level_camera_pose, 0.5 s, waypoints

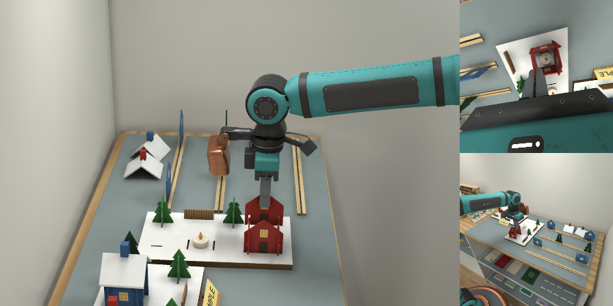R 87 773 1379, 0 100 0, -4 0 -100, 2. Base. Camera 893, 1 44 90, 100 -2 0
R522693595500600500496500400002 B500500500

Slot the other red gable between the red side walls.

R522697595500600500496500400000
